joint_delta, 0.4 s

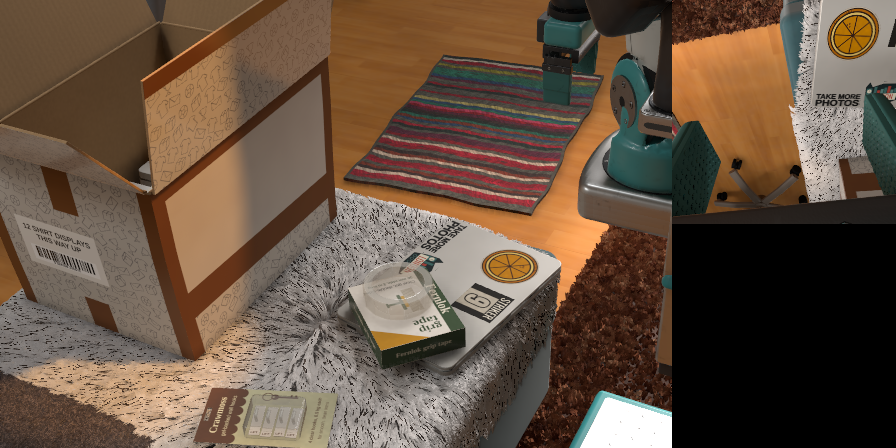R joints 46 8 144 0 28 -46, 412 -288 295, 0 0 -100, 0 100 0, 94. Torso joints 414. Camera -22 1005 991, 46 -68 -57, -86 -51 -8

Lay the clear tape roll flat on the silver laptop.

R478508500500492522487
